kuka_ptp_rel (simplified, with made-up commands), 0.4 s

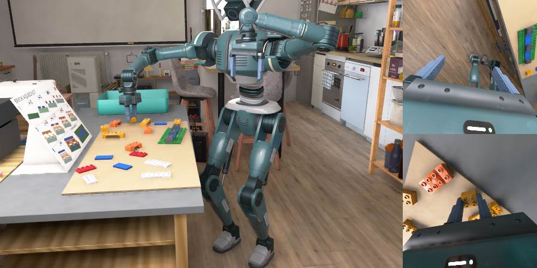R joints 72 70 -88 99 -98 76 -66, 434 -385 42, 1 1 -100, -99 -11 -1, 31. L joints 113 60 -90 110 -72 104 -128, 402 272 302, 1 -1 -100, 0 -100 1, 110. Torso joints 385. Base. Camera 1563 1039 487, -73 -62 -29, -65 76 -2

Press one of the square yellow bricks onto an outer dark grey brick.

R: PTP_REL {A1 2.48, A2 -3.79, A3 2.00, A4 11.57, A5 -0.89, A6 6.12, A7 6.21}
R: GRIP(0.8)
